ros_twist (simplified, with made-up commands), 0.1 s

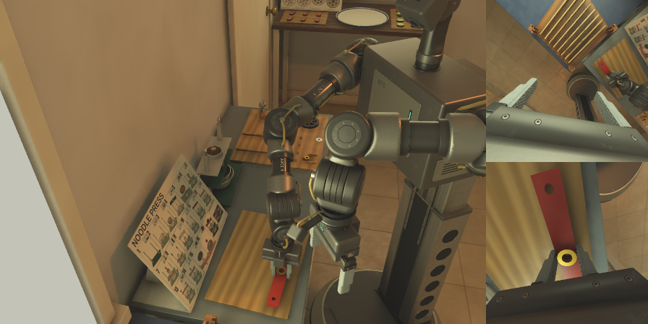R 479 71 41, 0 0 -100, -82 57 0, 36. L 518 392 471, 0 0 -100, 0 -100 0, 110. Base. Camera 831 888 1168, -22 -76 -61, -95 31 -4

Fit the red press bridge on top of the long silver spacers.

right_twist: {linear: {x: 0.010, y: -0.131, z: 0.140}, angular: {x: 0.00, y: 0.00, z: 0.00}}
right_gripper: {position: 0.000}
left_twist: {linear: {x: 0.000, y: 0.000, z: 0.000}, angular: {x: 0.00, y: 0.00, z: 0.00}}
left_gripper: {position: 0.110}
cmd_vel: {linear: {x: 0.000, y: 0.000}, angular: {z: 0.00}}
